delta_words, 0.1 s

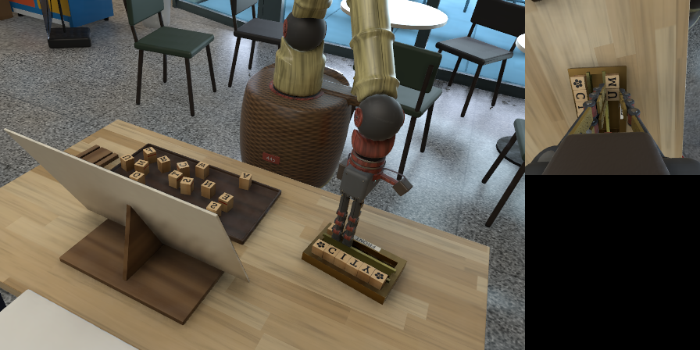R 230 617 663, -1 100 1, 58 0 81, 25. Base. Camera 668, 4 59 81, 100 -7 0

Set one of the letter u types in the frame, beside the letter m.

R right 0 open 15
